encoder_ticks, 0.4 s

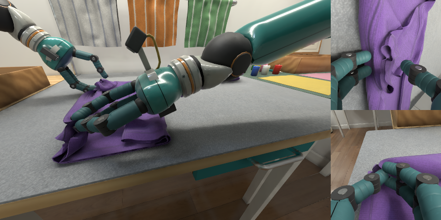R joints 91 65 -90 130 54 -2 101, 355 51 820, 0 94 -35, 100 0 -1, 0, tips 0 -5 145, 12 3 146, -12 4 147. L joints 90 56 -57 75 -63 64 -63, 612 89 821, 1 -70 -71, 0 -71 70, 40, tips 0 29 145, 12 -28 147, -12 -28 147. Torso joints 369. Base. Head -15 28. Camera 181 -24 919, 85 -23 -47, -26 -97 0
3080,2789,1025,3523,2668,2028,3192,0,0,-5,145,12,3,146,-12,4,147,3068,2690,1397,2902,1330,2776,1333,40,0,29,145,12,-28,147,-12,-28,147,369,0,0,2048,1876,2367

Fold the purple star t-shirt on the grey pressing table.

3079,2789,1024,3522,2667,2030,3192,0,0,22,127,12,-18,134,-12,-19,134,3079,2684,1380,2904,1333,2763,1340,40,0,30,146,12,-28,147,-12,-28,147,370,0,0,2048,1877,2367
